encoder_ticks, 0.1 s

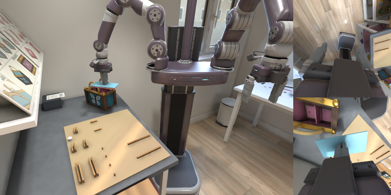R joints 96 6 44 103 1 28 94, 29 -503 226, 1 0 -100, 19 98 0, 5. L joints -4 22 1 113 0 44 4, 426 164 325, 0 0 -100, 0 -100 0, 94. Torso joints 817. Base. Camera 923 -259 578, -89 2 -45, 1 100 1
3142,2112,2552,3216,2060,2361,3116,5,2005,2303,2054,3336,2049,2548,2090,94,817,0,0,2048

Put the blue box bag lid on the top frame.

3232,2168,2494,3128,2044,2449,3142,0,2005,2303,2054,3337,2048,2547,2091,94,817,0,0,2048
